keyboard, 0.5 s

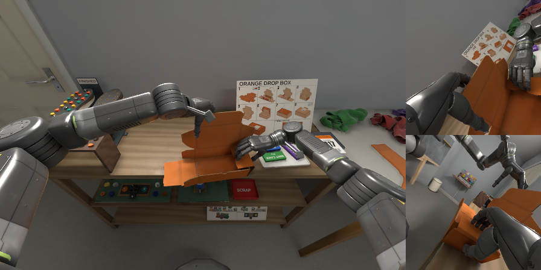R 180 544 420, -49 87 -7, -86 -50 -13, 53, tips 15 13 124, 21 81 126, 4 79 126, -12 78 122, -27 78 109. L 8 370 453, 13 97 21, -51 24 -83, 96, tips 16 12 123, 21 -106 124, 4 -106 126, -12 -107 122, -28 -105 102. Base. Head 0 42. Camera 1408, 0 69 72, 100 0 0

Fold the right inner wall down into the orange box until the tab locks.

R> d21 r4 w4 k1 j8 x14 thumb 0 12 0 index 0 -4 0 middle 0 -3 0 ring 0 -3 0 little 0 -4 0
